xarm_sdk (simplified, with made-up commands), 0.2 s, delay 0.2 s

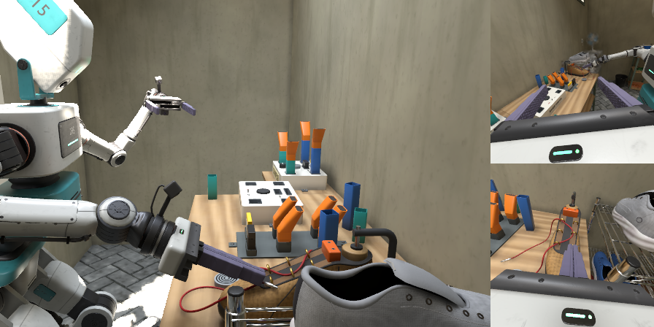R 572 -532 99, 90 -10 -42, -11 -99 1, 0. L 439 274 323, 32 -94 -15, -94 -33 7, 128. Base. Camera 445 -1091 431, 18 96 -22, 98 -18 1
right.set_servo_cartesian([572.2, -532.3, 98.8, 178.8, -65.1, -5.2])
right.set_gripper_position(2)
left.set_servo_cartesian([439.1, 273.7, 322.7, 156.6, -80.4, -47.5])
left.set_gripper_position(850)
base.move(0.0, 0.0, 0.0)

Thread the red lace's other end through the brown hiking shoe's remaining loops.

right.set_servo_cartesian([580.3, -533.7, 96.7, 176.1, -70.1, -1.3])
right.set_gripper_position(1)
left.set_servo_cartesian([439.0, 273.6, 322.7, 156.7, -80.4, -47.5])
